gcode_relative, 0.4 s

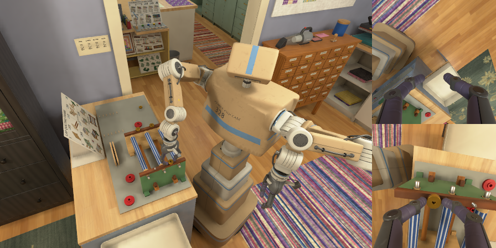R 418 -96 203, 0 0 -100, 98 -19 0, 28, tips 0 -22 146, 0 22 146. L 320 355 319, 17 0 -99, 79 60 14, 34, tips 0 26 146, 0 -25 147. Base. Camera 845 445 1116, -51 -52 -69, -74 68 3

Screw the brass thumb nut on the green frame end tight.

T1 G91 G1 X-0.3 Y0.9 Z0.6 A-0.1 B0.0 C-24.4 S10.0
T1 M100 (thumb) 0.0 1.7 -0.7
T1 M100 (index) 0.0 -0.4 -0.8
